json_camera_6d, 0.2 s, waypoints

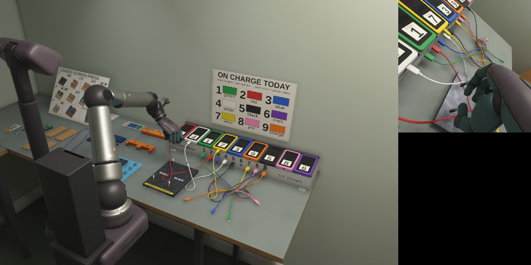R -122 51 1649, 0 87 49, 88 24 -42, 6, tips 18 32 106, 18 62 108, 6 44 74, -10 40 66, -21 39 60. Base. Camera 1802, 0 -87 -49
{"arm": {"position": [-0.122, 0.051, 1.649], "rotation": [0.482, -0.430, 0.764, 0.876, 0.239, -0.418], "gripper": 0.006, "thumb": [0.018, 0.032, 0.106], "index": [0.018, 0.062, 0.108], "middle": [0.006, 0.044, 0.074], "ring": [-0.010, 0.040, 0.066], "little": [-0.021, 0.039, 0.060]}, "base": [0.000, 0.000, 0.000]}

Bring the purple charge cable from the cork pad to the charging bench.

{"arm": {"position": [-0.122, 0.051, 1.649], "rotation": [0.482, -0.430, 0.764, 0.876, 0.238, -0.419], "gripper": 0.006, "thumb": [0.018, 0.032, 0.106], "index": [0.017, 0.062, 0.108], "middle": [0.007, 0.043, 0.074], "ring": [-0.010, 0.041, 0.065], "little": [-0.021, 0.040, 0.059]}, "base": [0.000, 0.055, 0.000]}
